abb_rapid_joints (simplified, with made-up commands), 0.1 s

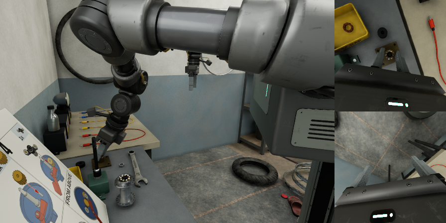R joints -19 125 14 117 -67 26 133, 396 -495 1008, 0 0 -100, 0 100 0, 110. L joints 102 -2 -125 89 -60 -16 10, 620 57 835, 49 8 -87, 16 -99 0, 31. Torso joints 667. Camera 231 547 1146, 28 -92 -26, -96 -29 1
T_ROB_R: MoveAbsJ [-18.6,125.2,14.2,117.0,-66.9,25.7,132.6], v10, fine, tool0;
T_ROB_R: g_MoveTo 110.0;
T_ROB_L: MoveAbsJ [102.4,-1.6,-125.2,89.0,-59.7,-16.3,10.0], v10, fine, tool0;
T_ROB_L: g_MoveTo 30.7;
Set_torso [667.0];

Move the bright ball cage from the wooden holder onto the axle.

T_ROB_L: g_MoveTo 22.7;
